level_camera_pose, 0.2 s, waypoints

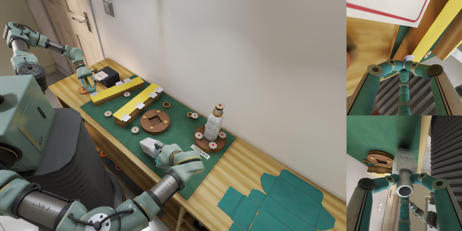R -23 703 417, -39 71 59, -92 -24 -32, 23, tips 0 -19 146, 16 11 146, -17 11 146. L -474 834 924, 42 71 -57, 91 -35 22, 4, tips 0 9 145, 9 -5 145, -9 -5 145. Base. Camera 898, 3 75 66, 100 -4 0
R494676354461571559408476468023t500500500i500500500m500500500 L381708481542571443591465522004t500500500i500500500m500500500 B500500500

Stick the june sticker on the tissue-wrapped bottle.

R494676354461570559408476468008t502517491i477486485m526487483 L382705481542570443591464522002i499501499
